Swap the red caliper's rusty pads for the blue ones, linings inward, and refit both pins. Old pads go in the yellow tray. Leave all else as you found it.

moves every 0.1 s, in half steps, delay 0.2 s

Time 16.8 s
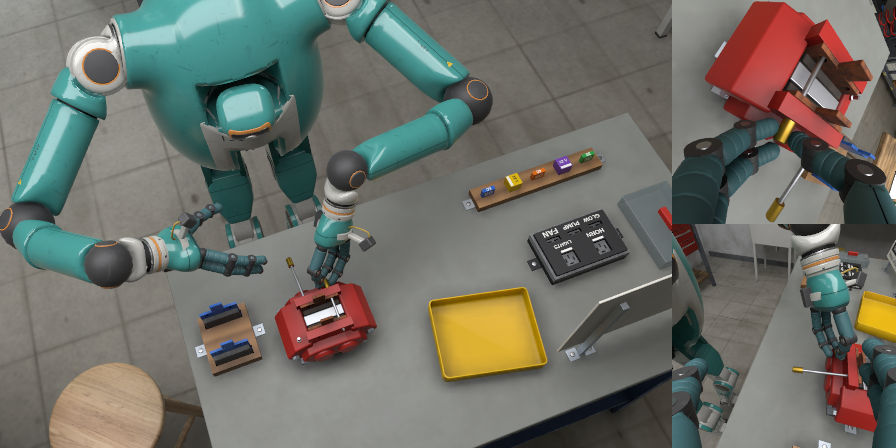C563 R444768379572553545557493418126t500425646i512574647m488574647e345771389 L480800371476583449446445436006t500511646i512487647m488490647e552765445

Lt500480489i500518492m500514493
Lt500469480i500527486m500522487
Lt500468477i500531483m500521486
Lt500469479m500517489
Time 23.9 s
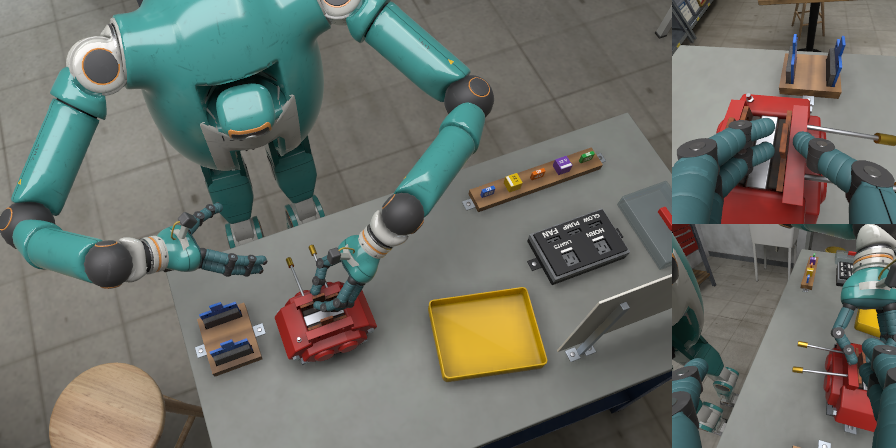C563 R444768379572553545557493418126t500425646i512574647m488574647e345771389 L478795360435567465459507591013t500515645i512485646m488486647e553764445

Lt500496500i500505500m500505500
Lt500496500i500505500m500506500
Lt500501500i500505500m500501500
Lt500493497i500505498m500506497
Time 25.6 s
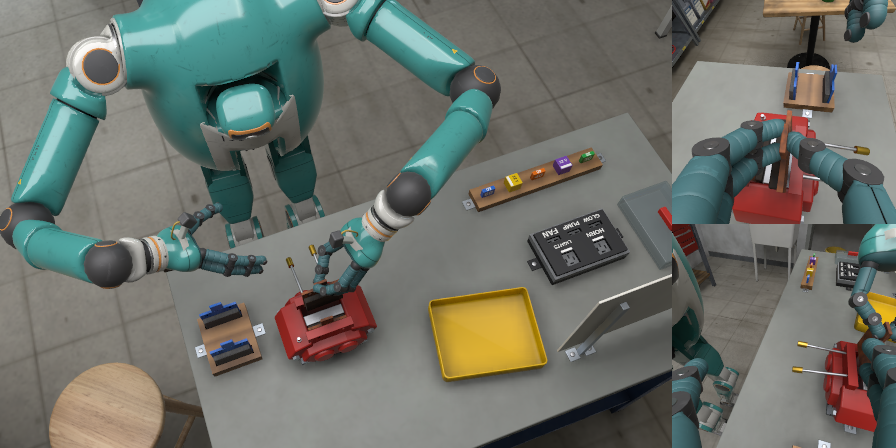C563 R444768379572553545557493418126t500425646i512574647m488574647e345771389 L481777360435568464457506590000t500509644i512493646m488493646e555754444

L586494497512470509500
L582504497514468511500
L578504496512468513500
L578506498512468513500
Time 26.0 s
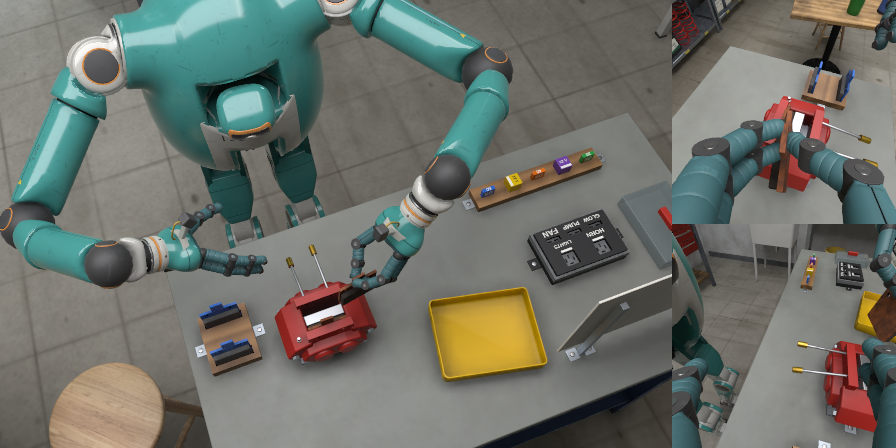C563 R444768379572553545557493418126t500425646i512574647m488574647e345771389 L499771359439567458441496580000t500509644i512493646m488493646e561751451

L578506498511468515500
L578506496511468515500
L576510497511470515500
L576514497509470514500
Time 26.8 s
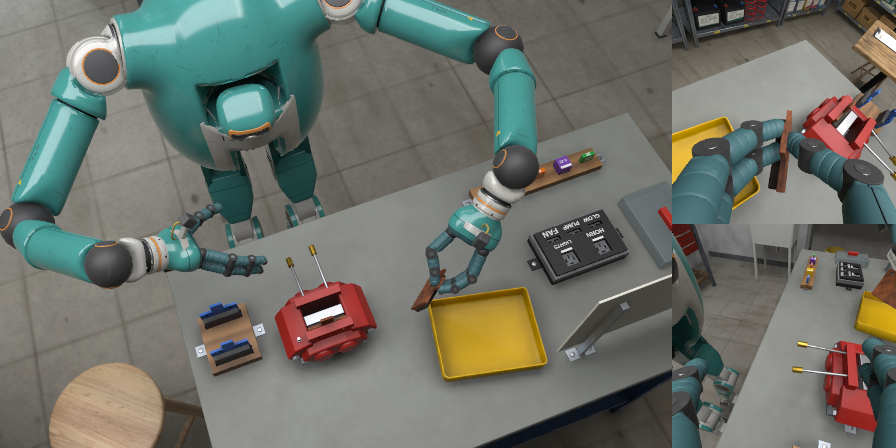C563 R444768379572553545557493418126t500425646i512574647m488574647e345771389 L534775357449563442415469541000t500509644i512493646m488493646e567752464

L566534497507470518500
L566538499507470518500e503510515
L564542499506470520500e502514511
L562544498506470522500e499520506
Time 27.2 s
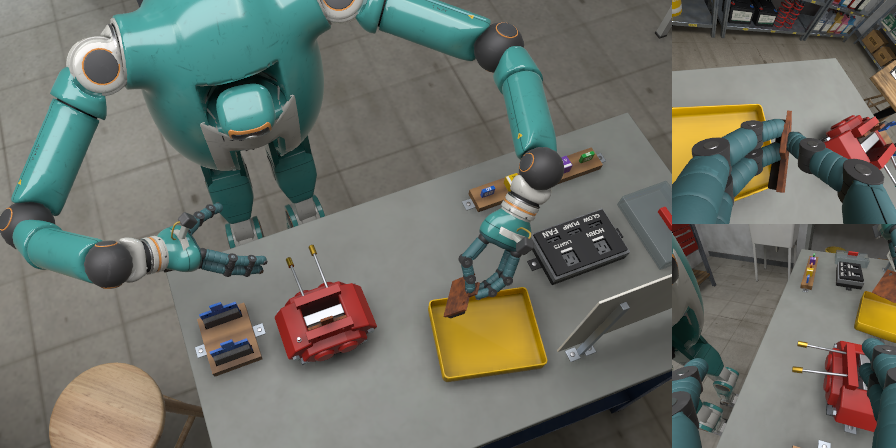C563 R444768379572553545557493418126t500425646i512574647m488574647e345771389 L549782356455561435413455519000t500509644i512493646m488493646e568754468

L560550498506472522500e495524503
L562544498504472519500
L557544500504474519500
L543534499503480517500
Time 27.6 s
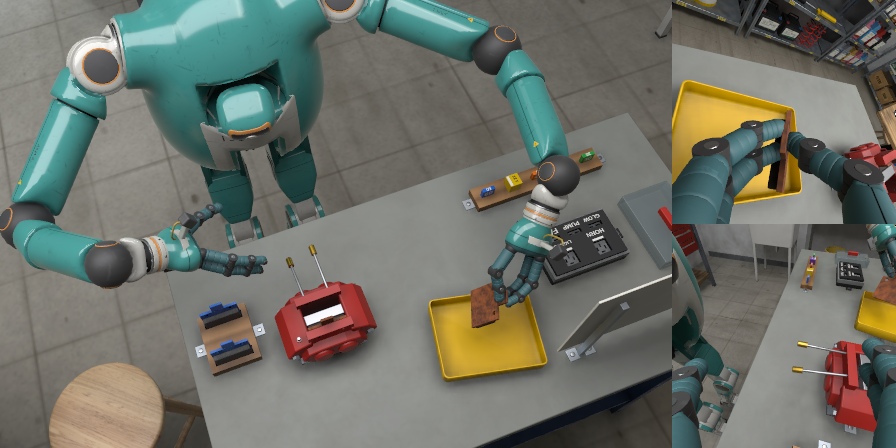C563 R444768379572553545557493418126t500425646i512574647m488574647e345771389 L563792355461557428419441498000t500509644i512493646m488493646e568758469

L531524500502486511500
L515512499501492504500
hold
hold
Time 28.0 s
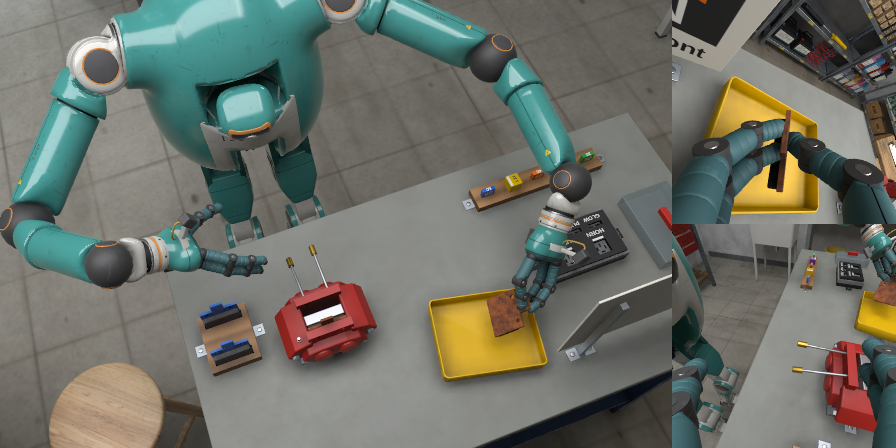C563 R444768379572553545557493418126t500425646i512574647m488574647e345771389 L574800354466555424428433484000t500509644i512494646m488493646e566763468

L500498502500500502500
hold
hold
L498514502
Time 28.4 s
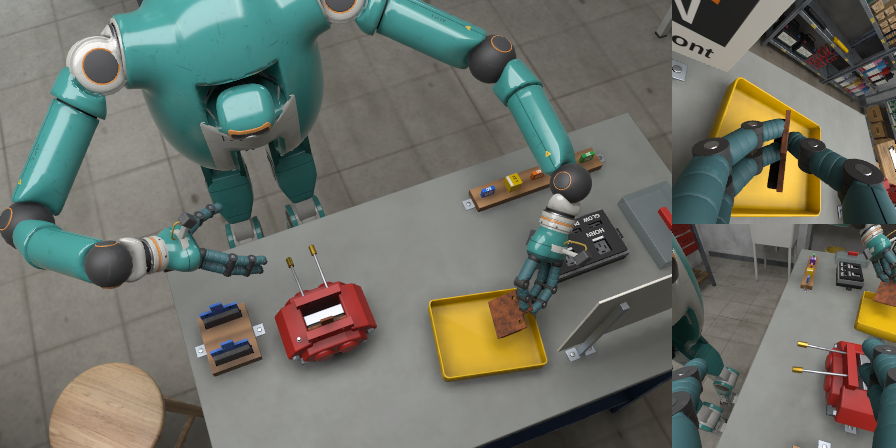C563 R444768379572553545557493418126t500425646i512574647m488574647e345771389 L574800354466555423429432483000t500509644i512494646m488493646e566763468

L495530503
L497538504
L500534502
L498528502
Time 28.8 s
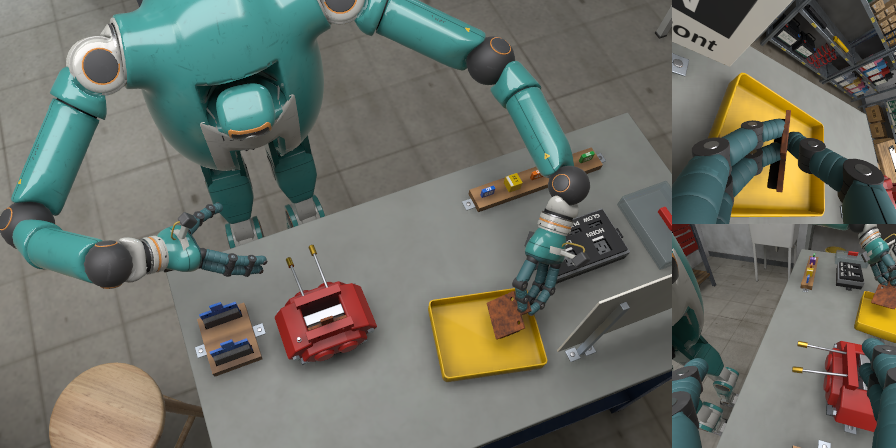C563 R444768379572553545557493418126t500425646i512574647m488574647e345771389 L574804355466555423429432483000t500509644i512494646m488493646e566765468

L498522502
L500514502
hold
hold
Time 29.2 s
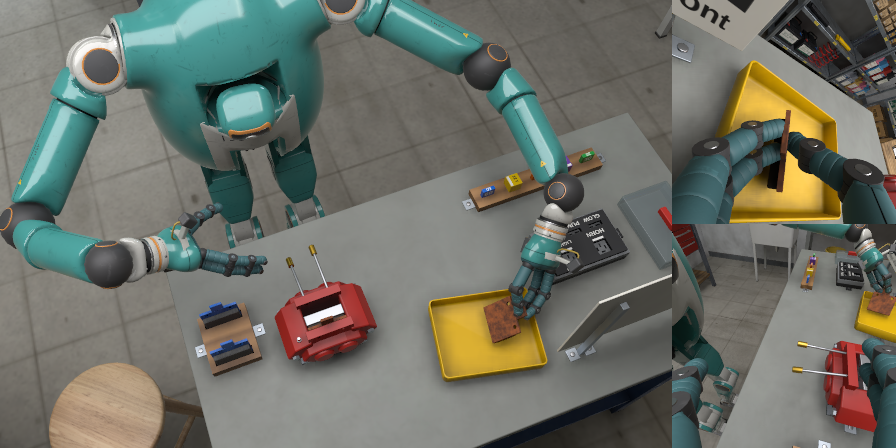C563 R444768379572553545557493418126t500425646i512574647m488574647e345771389 L573810355466554423429432483000t500509644i512494646m488493646e564768468

hold
Rt500508500i500492500m500492500 L500500500t500483491i500514493m500515493
R498500500t500512500i500488500m500488500 Lt500500501i500501500m500501500
Rt500511500i500489500m500489500 Lt500501500i500499500m500499500
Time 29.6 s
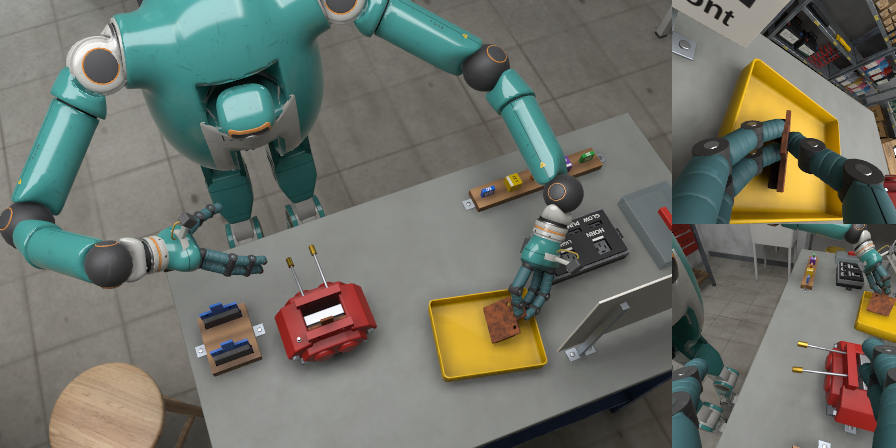C563 R444768379572553545557493418126t500425646i512574647m488574647e345771389 L574811355466554423429432483000t500509644i512494646m488493646e564769468

Rt500508499i500490499m500490499 Lt500502500i500498500m500498500
Rt500507500i500489500m500489500 Lt500503499i500497499m500497499
R498498498t500506500i500489500m500489500 L502496500t500508500i500491500m500490500
R493498493500502502500t500506500i500488500m500488500 L514484501500500498500t500510500i500487500m500488500
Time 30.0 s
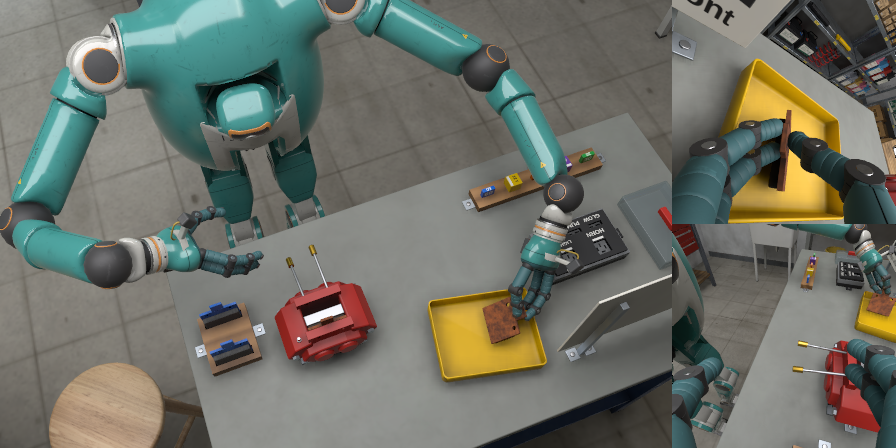C563 R443768379572553545557493418104t500438646i512560647m488560647e345771389 L574811355466554423429432483003t500511645i512491646m488491647e564769468

R484496487499504506500t500507500i500489500m500489500 L526466501501502496500t500507501i500488500m500492500
R474494478498506510500t500508500i500489500m500489500 L524438503500510488500i500493500m500496500
R465492470498506512500t500508500i500488500m500488500 L508418500502518480500i500499500
R461492463495508513500t500509500i500488500m500488500 L482424498503522474500i500502500
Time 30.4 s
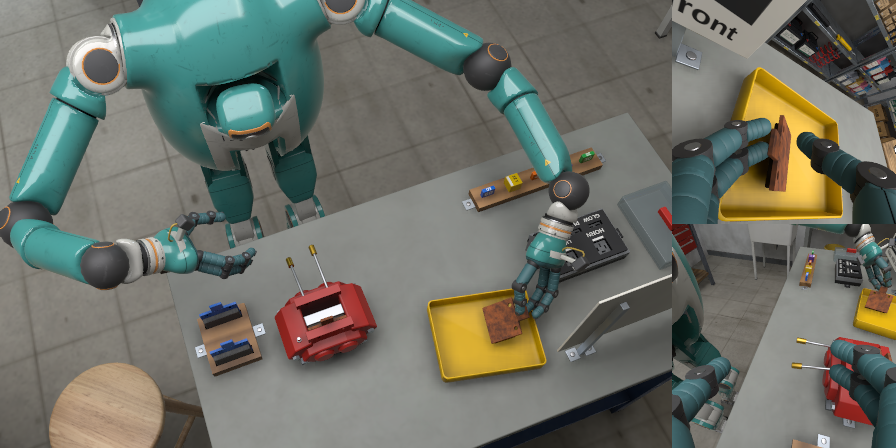C563 R442768377571555544556494417082t500446646i512546647m488546647e344770389 L577807355466555424428433483024t500520645i512479646m488479647e565766467

R457492461495510513500t500509500i500488500m500488500 L456444497502524472500
R455492460497510514500t500509500i500488500m500488500 L434464495501526474500
R455490460497510516500t500511500i500487500m500487500 L420476494501528474500
R455490460495510515500t500512500i500489500m500489500 L414482492501528474500
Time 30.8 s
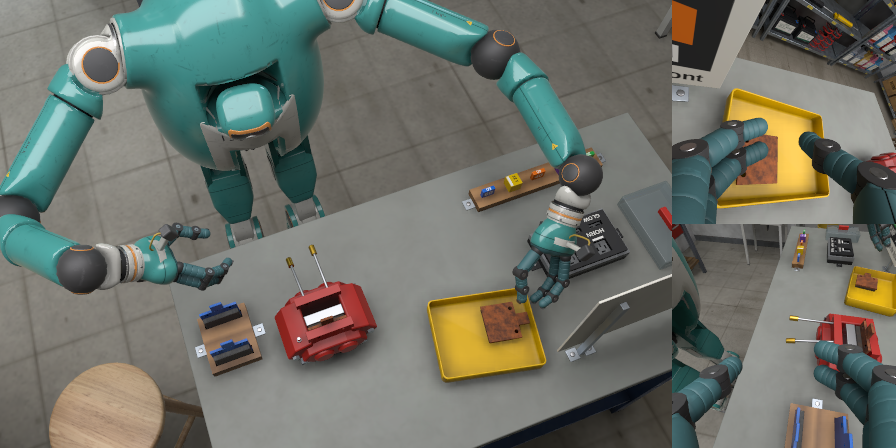C563 R433767369568563538551496414058t500457646i512532647m488532647e341764389 L573792355465562430415447495026t500521646i512479646m488479647e567756466

R455492460495510513500t500512500i500494500m500494500 L412482492503528476500
R455492460495510513500t500513500i500496500m500496500 L411484494502528478500
R455492460495510515500t500504499i500496499m500496499 L411482494501530478500
R457492461495510513500t500514495i500488496m500488496 L411482494502530478500
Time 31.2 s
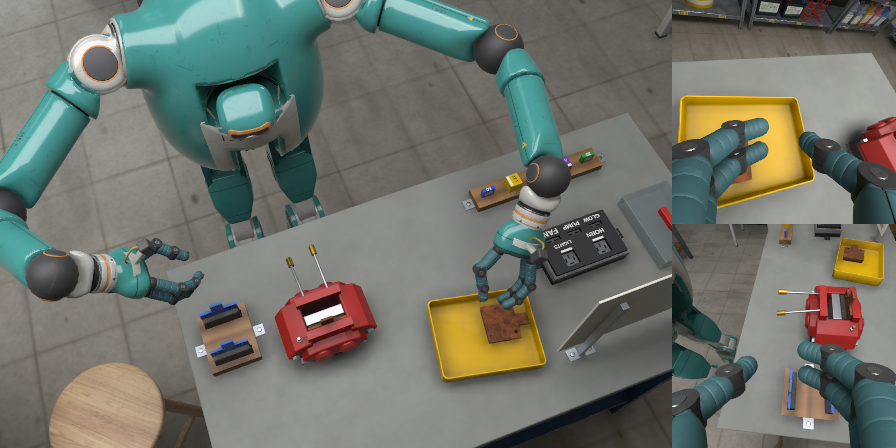C563 R423765360564571531545499410031t500470646i512519647m488519647e337758388 L555788354465570438407465513025t500521646i512479646m488479647e567752464

R459490463495512513500t500504499i500499499m500499499 L411484494502530478500
R462494466496510511500t500512497i500494498m500494498 L412484492502532478500
R469494471496508509500t500498502i500506502m500506502 L411484494502532480500
R476496479496506507500t500498502 L411484494502532482500
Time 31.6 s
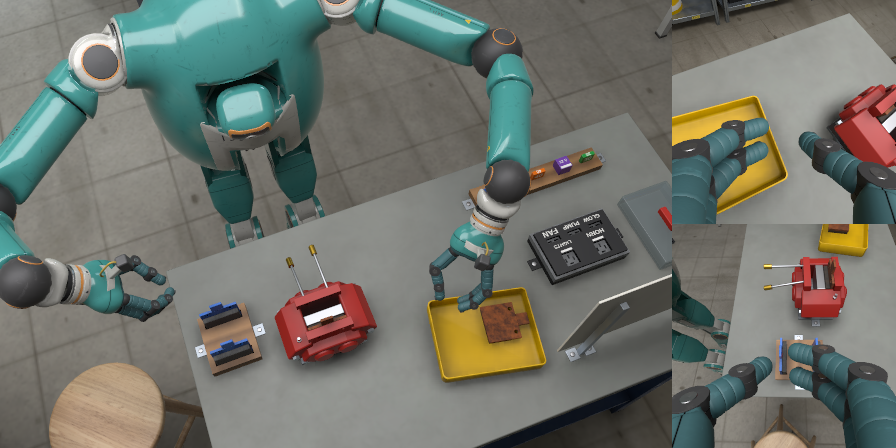C563 R414764351558578523537500407011t500483643i512511645m488511645e336752388 L535785353464577447408481534025t500521646i512479646m488479647e565748458

R484496487497504505500 L411484494502532482500
R493498493 L411484494502534482500
R496500497 L411484494501534484500
L412484492501534484500
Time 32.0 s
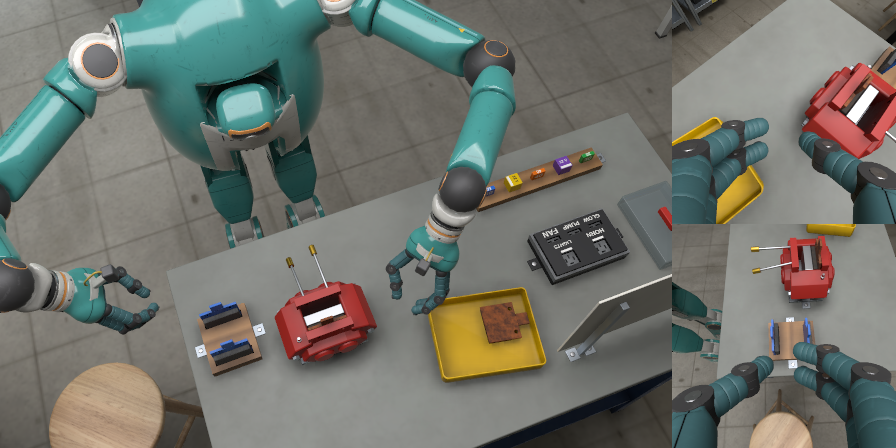C563 R408763346555582519533500406017t500482645i512516646m488516646e335749388 L516781352465583457417493555025t500521646i512479646m488479647e559745448

L414484492503534484500
L422492494503534486500
L432502494502534488500
R502500500 L450516494502536488500
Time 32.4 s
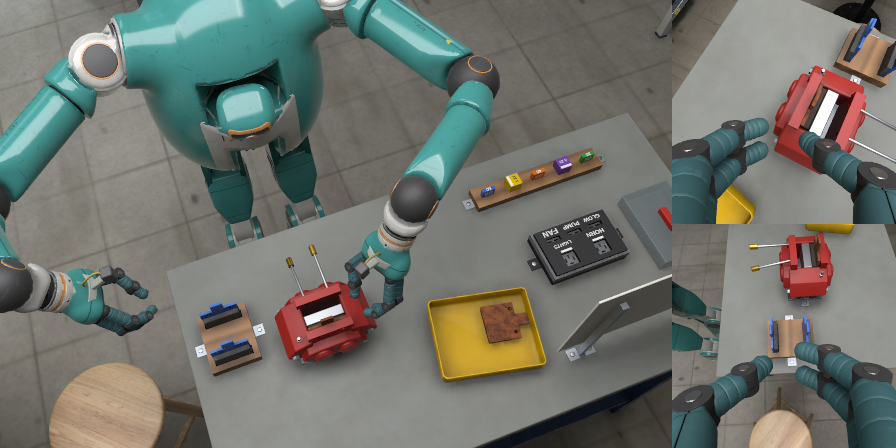C563 R408763346554582519533500405018t500482645i512517647m488517647e335748388 L496778351465588467434502575025t500521646i512479646m488479647e549741436

L467526493502534488500
L482528496502526492500
L491522496501518496500
L498514498500510498500
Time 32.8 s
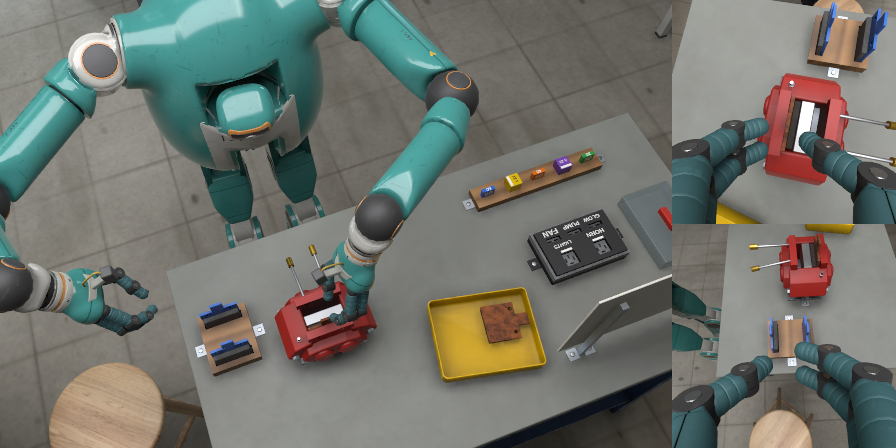C563 R408763346554582519533500405018t500482645i512517647m488517647e335749388 L485781350466592478457506590025t500521646i512479646m488479647e540741427

hold
hold
hold
L496514499t500499499m500501499
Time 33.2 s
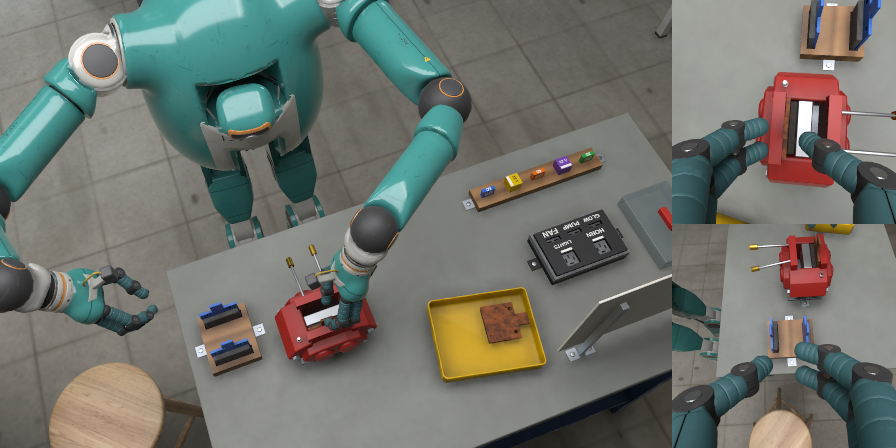C563 R408763346554582519533500405018t500482645i512517647m488517647e335749388 L484784350466592481465506593025t500521646i512479646m488479647e537742426

L493530496t500491497i500506499m500507498
L493536496t500497500i500502500m500503500
L495532497498500498500t500494498i500505499m500505499
L495528497t500484494i500513496m500513496
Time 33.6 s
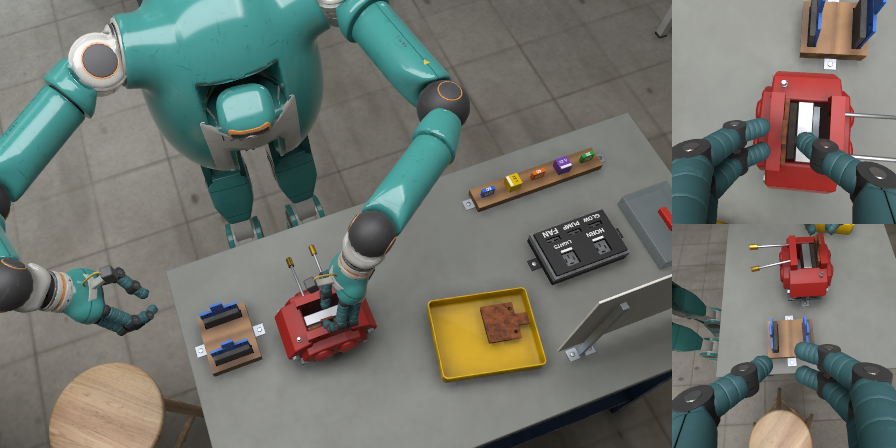C563 R408763346554582519533500405018t500482645i512517647m488517647e335749388 L483789349466592482465506593018t500517644i512482646m488482646e537744426

L494524499t500498500i500502500m500502500
L496514499t500507503i500497502m500496502
Lt500512505i500493503m500493503
Lt500507502i500496501m500496501
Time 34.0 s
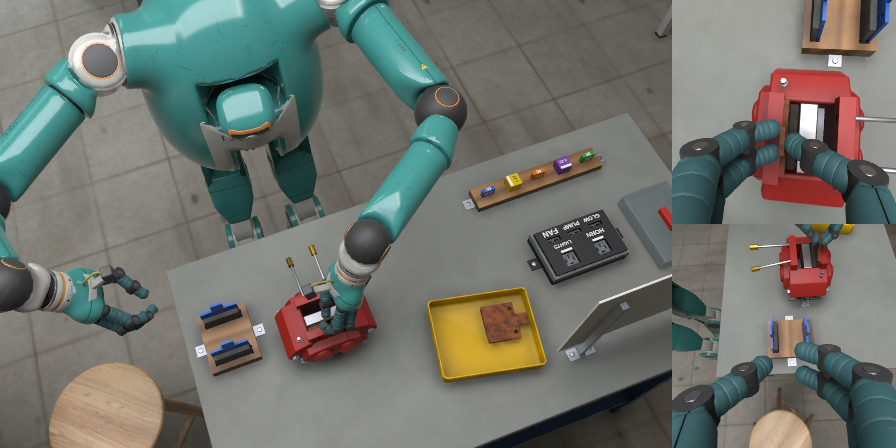C563 R408763346554582519533500405018t500482645i512517647m488517647e335749388 L482794349467592481465507593005t500510643i512488645m488488645e536746425

Lt500502500i500499500
Lt500494500i500505500m500504500
Lt500495500i500505500
Lt500495500i500505500m500505500
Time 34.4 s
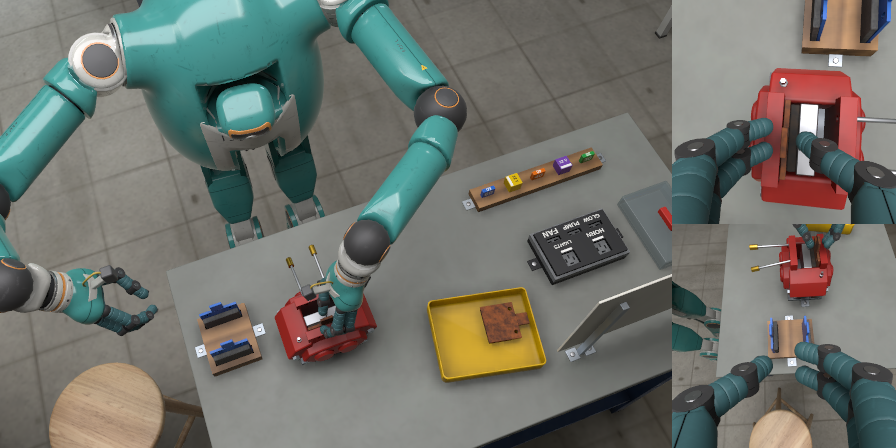C563 R408763346554582519533500405018t500482645i512517647m488517647e335749388 L481794349467593481465507593019t500519646i512483647m488483646e536747425

Lt500494500i500505500m500505500
Li500505500m500505500
Lt500495500i500505500m500505500
L500496500t500499500i500506500m500505500
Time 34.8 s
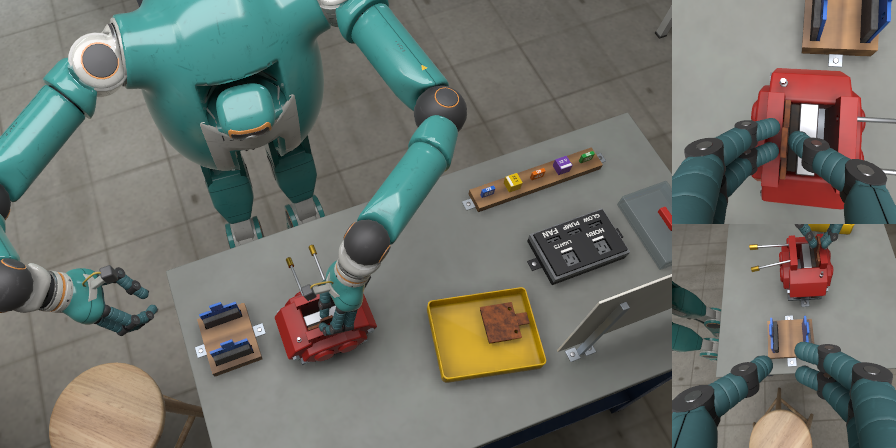C563 R408763346554582519533500405018t500482645i512517647m488517647e335749388 L481794349467592481465507593005t500511646i512489647m488489647e536747425

R504502499491490502500 L500478500t500493497i500505498m500505498
R511504498483476505500 L500454498t500479488i500515492m500515492
R516504499476462505500 L500436498t500467478i500524486m500523486
R520508500472454507500e524490484 L504432501500498502500t500470478i500524485m500525485
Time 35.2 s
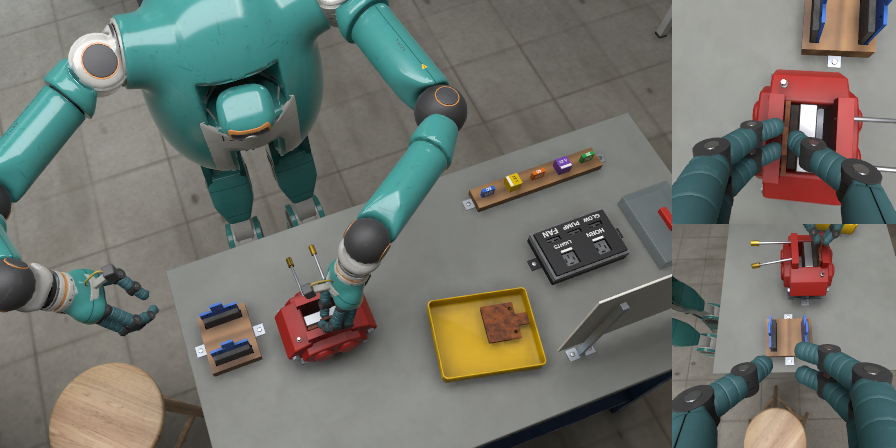C563 R408763346552583518538496408018t500482645i512517647m488517647e336748388 L482791349467593481465507593000t500509646i512494647m488492647e536746425

R521508498470450508500e517476487 L516434501502494502500t500475481i500522487m500522487
R521508498470448508500e521478486 L534436505503488505500t500478484
R521506498472448508500e523478486 L564450507504474511500m500518489
R523508499476448509500e523474486 L588466508505460515500
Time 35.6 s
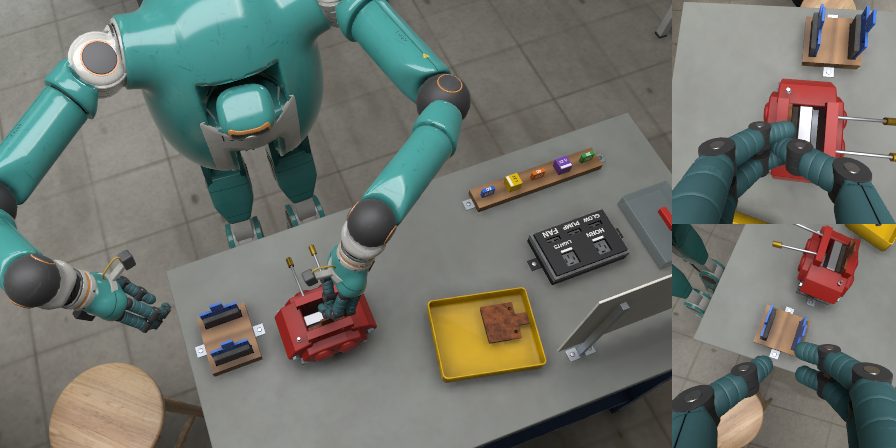C563 R412765345542589516568481429018t500482645i512517647m488517647e340746385 L484777349467592480462506592000t500497640i512501643m488500642e536739425

R523508499477446512500e523472486 L600490508506452520500
R521508498478446510500e525474489 L598504510507448524500t500480486i500517490m500517490
R519506498480444510500e527478489 L598514510509446526500t500486490i500512494m500512494
R521506498482444510500e529474490 L594514509509448526500t500491494i500508497m500508497
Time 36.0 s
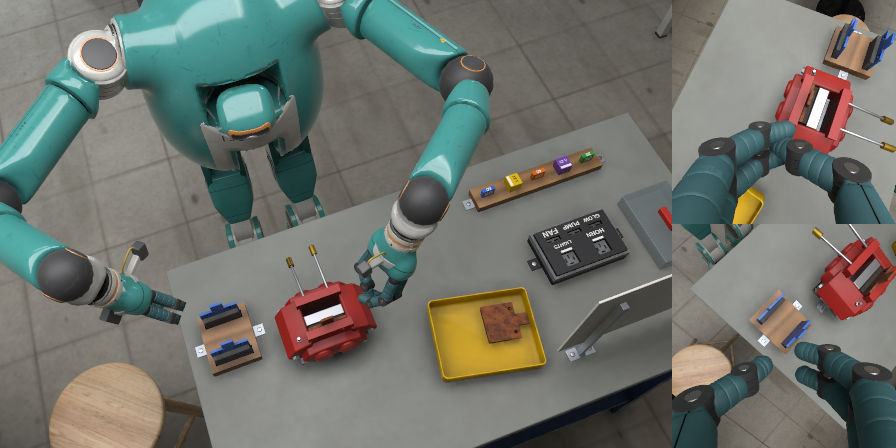C563 R417767345528595513591477466018t500482645i512517647m488517647e346740382 L503771350462589473435496576000t500497640i512501643m488500642e547737433

R521512498485444511500e531480488 L590528510511448527500t500496497i500504499m500504499
R521506498485444511500e531476490 L588530508510450529500t500502500i500499501m500499501
R521508498487442514500e533476490 L584542509512450531500t500507502i500495502m500495502
R521508498489442514500e535474491 L580548508512450533500t500507502i500494502m500494502
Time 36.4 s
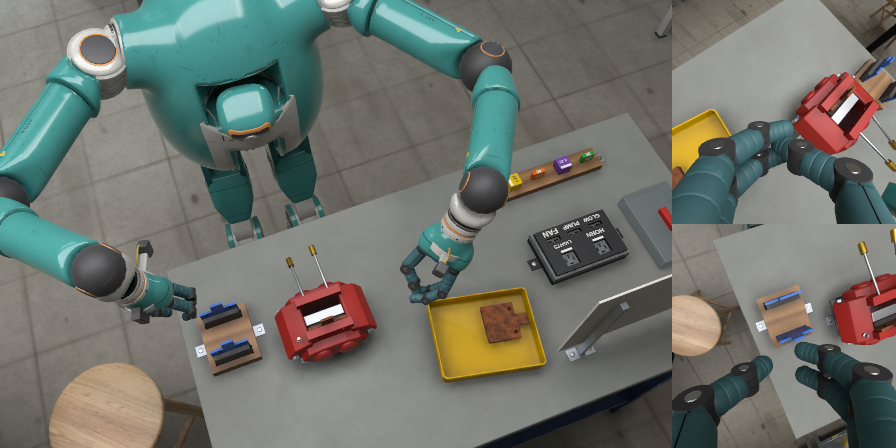C563 R421768345516598510598483510018t500482645i512517647m488517647e352735379 L523775352458583463414475544000t500499641i512499644m488499644e557741445

R520510500491442512500e537476491 L574556507512452533500
R521508498493442513500e536480493 L572562507512454533500t500506503i500495502m500495502
R521508498495444513500e540476494 L570566508514456533500i500495502
R521510498497446514500e538478496 L566568507514458533500t500506502m500495502
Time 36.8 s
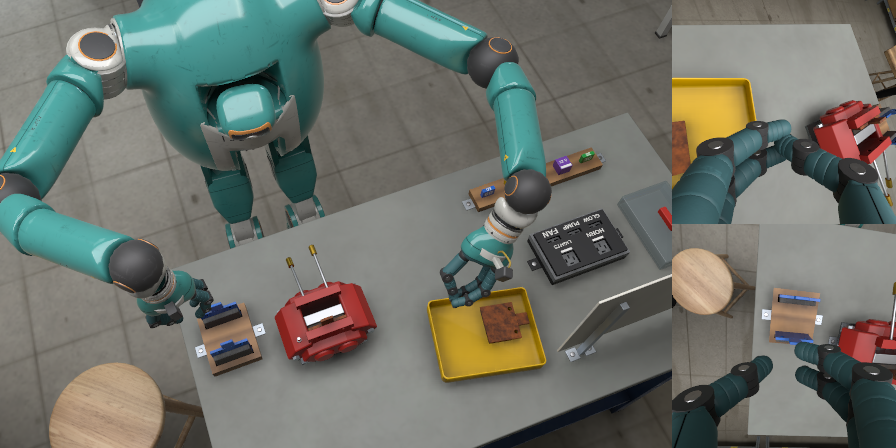C563 R425770344502600506585495553018t500482645i512517647m488517647e359730377 L540786353453575454413450507000t500501640i512498645m488497645e563748453

R516504499498456510500e531478498 L550552506510468529500t500506502
R510506500500470508500e521482498 L534540505508478520500t500507502i500494502
R504502499501484504500e512486500 L516518501504488509500
Lt500489495i500509496m500509496
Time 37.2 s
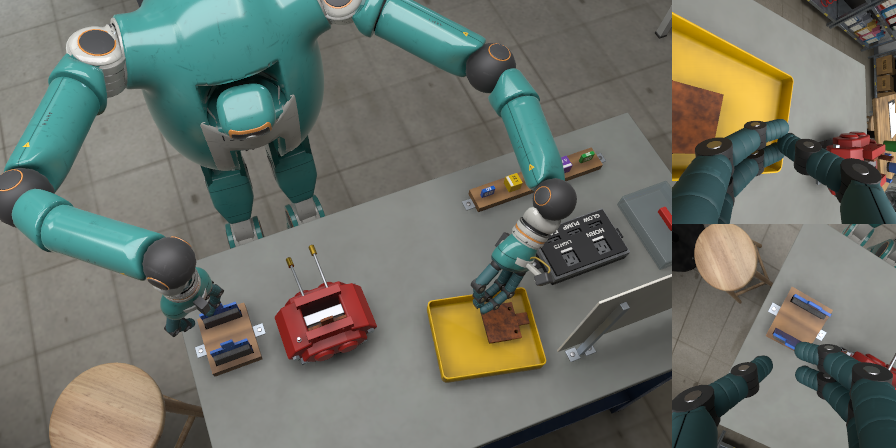C563 R429772344491600503560503580018t500482645i512517647m488517647e367725376 L553798355450568447429432480000t500505642i512494646m488493646e563756457

Lt500476486i500520489m500520489
Lt500505503i500500501m500500501
Lt500508505m500497503
hold
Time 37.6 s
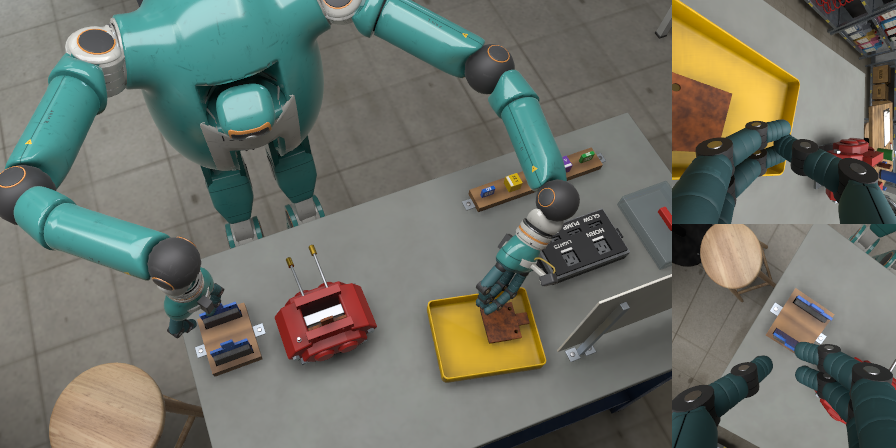C563 R429772344489599503557503582018t500482645i512517647m488517647e369723376 L554800355450568447432431476000t500500639i512498644m488497644e563758458

L492488498498504498500t500516502i500486501m500486501
L474468497495508493500t500521501i500479501m500479500
L452450496493516484500t500520500i500479500m500479499
L430440494491526476500m500487500
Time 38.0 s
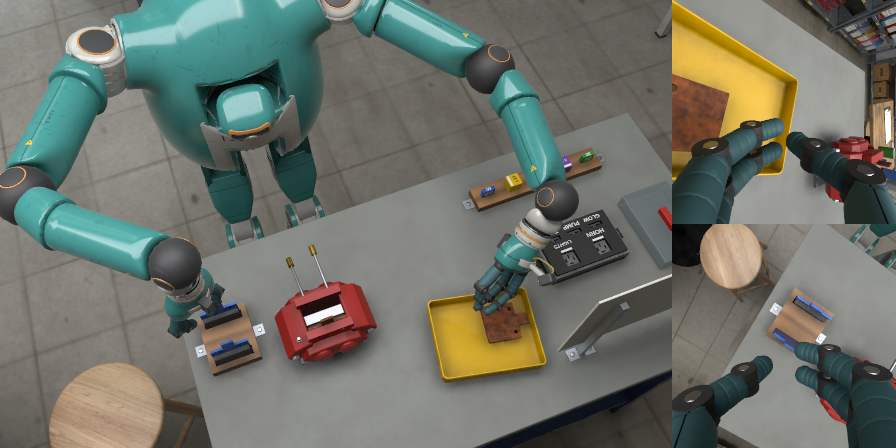C563 R429772344489599504557503582018t500482645i512517647m488517647e369724376 L553798354450568447430432479009t500514644i512489647m488488647e563757458

L416446493490536471500m500494500
L409460494488542467500t500501501i500498500m500498500
L407474493486546467500
L407480493486548467500t500499501
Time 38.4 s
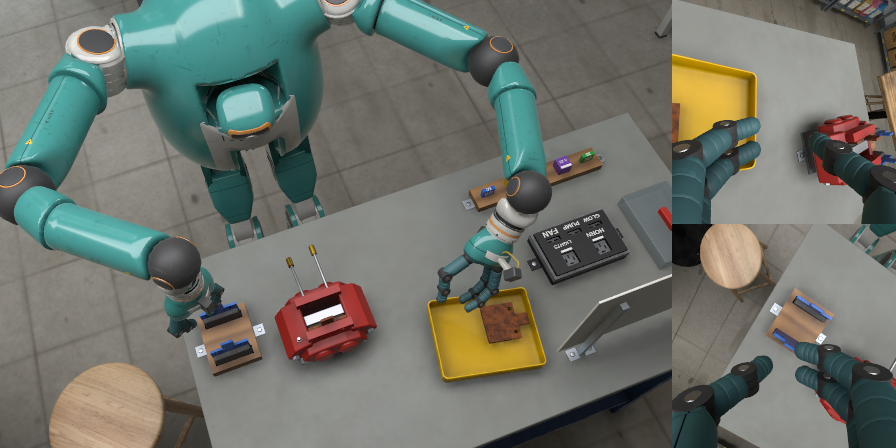C563 R429772344489599503557503582018t500482645i512517647m488517647e369724376 L537787354452574452416446500041t500530645i512472647m488472647e564751456

L410482492488548467500
L409482494488548469500m500501500
L407482493490550471500
L409484494492550472500
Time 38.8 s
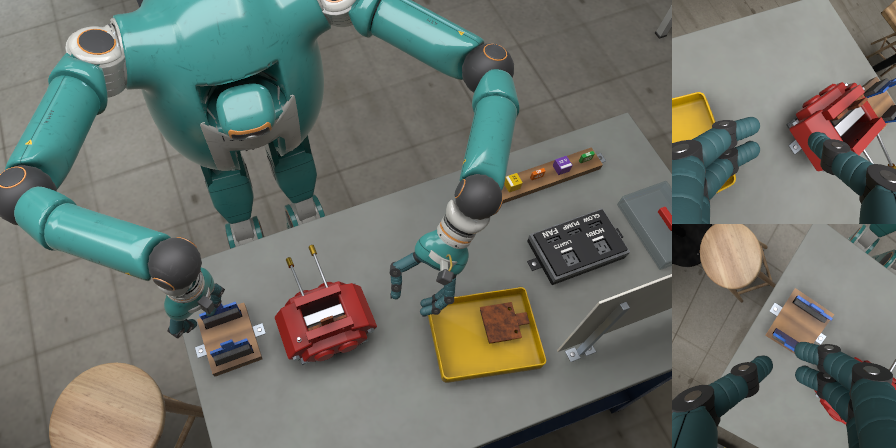C563 R429772344489599504557503582018t500482645i512517647m488517647e369724376 L517782352457581461412470536041t500529646i512471647m488472647e560747448

L409482494491552474500
L409484494491552474500
L420496492491552476500
L434514493492552478500
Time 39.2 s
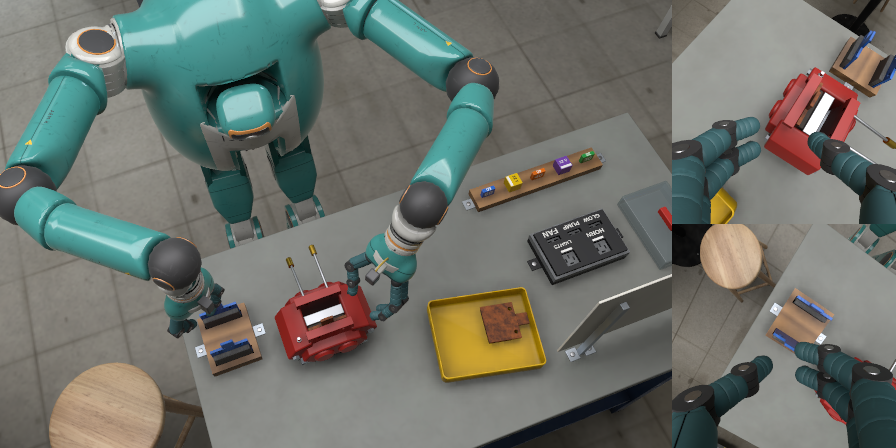C563 R429772344489599504557503582018t500482645i512517647m488517647e369724376 L497779351461587471429492570040t500529646i512472647m488472647e551743437

L455528493493546482500
L475532495497534487500
L489524496498520491500
L496510497499508496500
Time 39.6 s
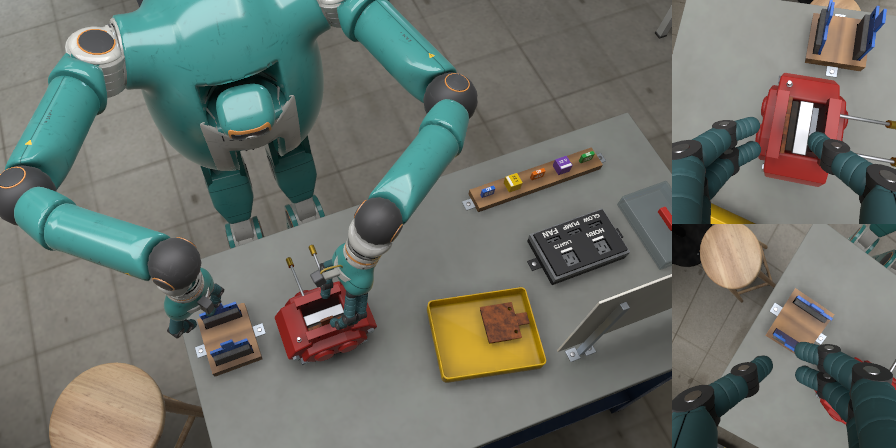C563 R429772344489599504557503582018t500482645i512517647m488517647e369724376 L484783350466592479458505591040t500529646i512472647m488472647e540741428

L500502500500502500500
hold
hold
L496514497t500491500i500510500m500506500
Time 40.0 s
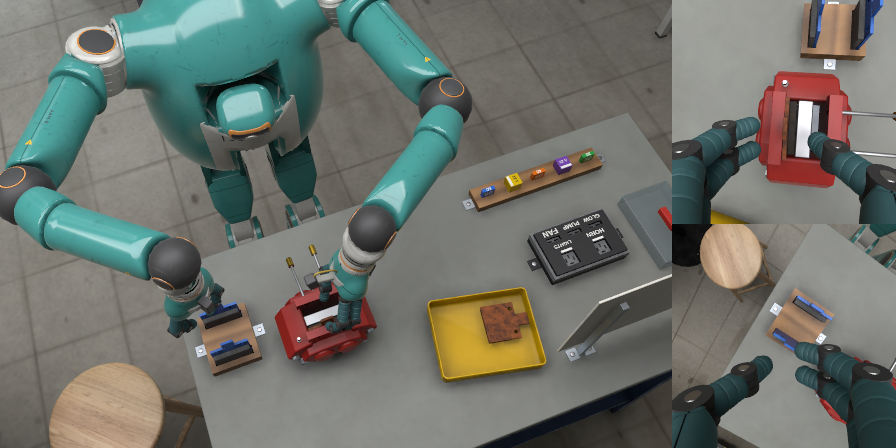C563 R429772344489599503557503582018t500482645i512517647m488517647e369724376 L484785350467592481465507593040t500529646i512472647m488472647e538742426

L493528496t500489500i500511500
L493534496t500494500i500507500m500506500
L495532497t500496500i500505500m500506500
L495528497t500497499i500504499m500503499
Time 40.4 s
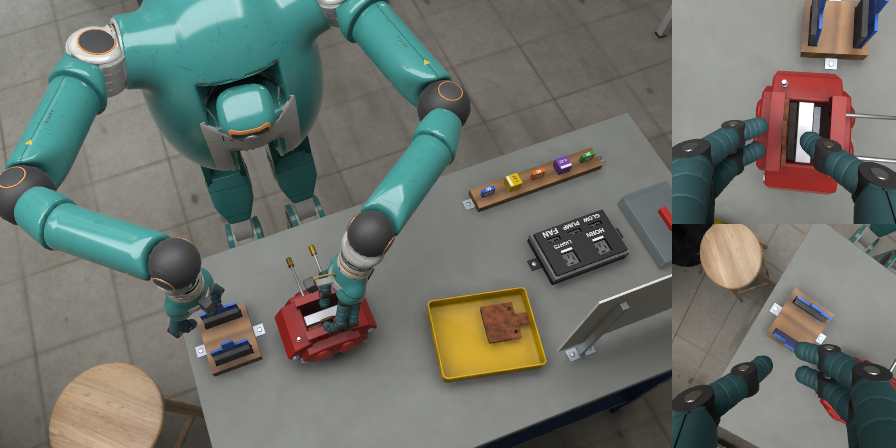C563 R429772344489599504557503582018t500482645i512517647m488517647e369724376 L483789349467592481464506593025t500521646i512480647m488477647e537744426

L496522499t500491497i500508497m500506498
L498514500t500499500i500500499m500502500
Lt500502501
Li500497501
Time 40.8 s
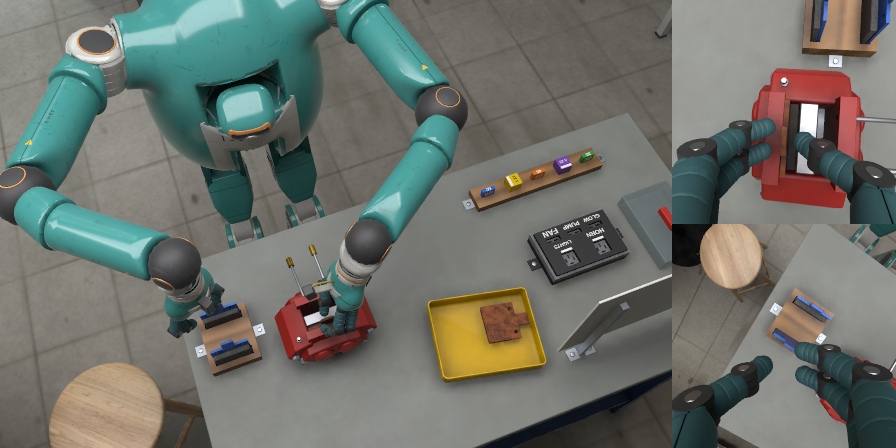C563 R429772344489599503557503582018t500482645i512517647m488517647e369724376 L482794349467592481464506593014t500515644i512486646m488483646e536747425

hold
Lt500496500i500503500m500503500
Lt500495500i500504500m500504500
Lt500495500i500504500m500505500
Lt500495500i500504500m500505500
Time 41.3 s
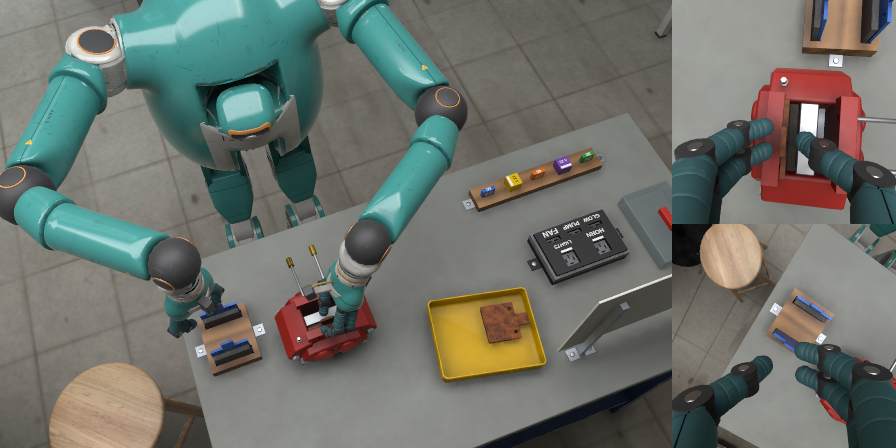C563 R429772344489599503557503582018t500482645i512517647m488517647e369724376 L482794349467592481464507593017t500517646i512484646m488484646e536747425

Lt500495500i500504500m500505500
Lt500495500i500504500m500505500
Lt500499500i500504500m500505500
Li500502500m500505500
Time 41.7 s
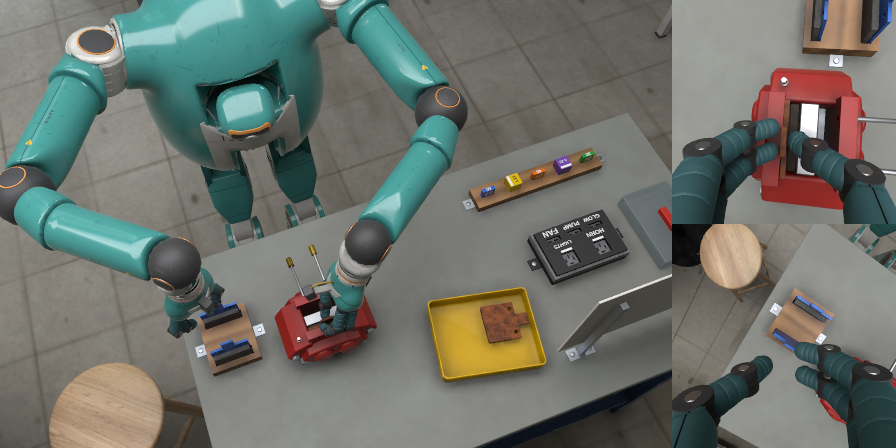C563 R429772344489599504557503582018t500482645i512517647m488517647e369724376 L482794349467592481464507593005t500511646i512488646m488488647e536747425

Lt500492497i500504498m500505498
Lt500477488i500514493m500514493
Lt500467478i500523487m500523486
Lt500466475i500526485m500527484
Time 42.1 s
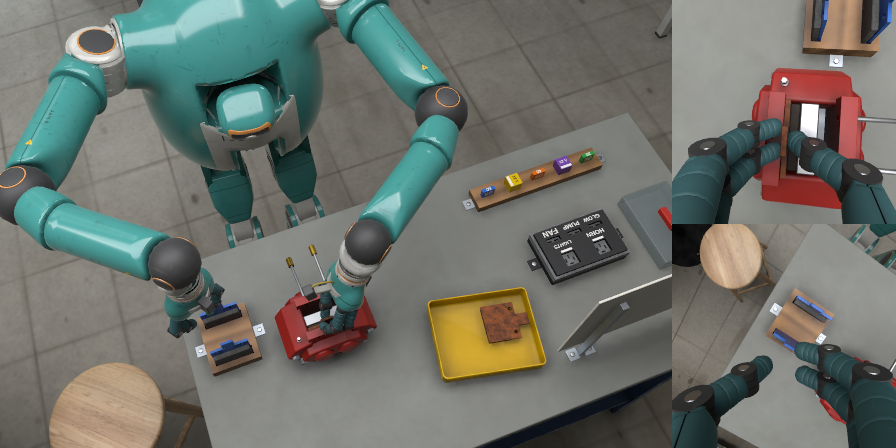C563 R429772344489599504557503582018t500482645i512517647m488517647e369724376 L482794349467592481464507593002t500510646i512491646m488491647e536747425

Lt500467476i500526485
Lt500468477
hold
hold
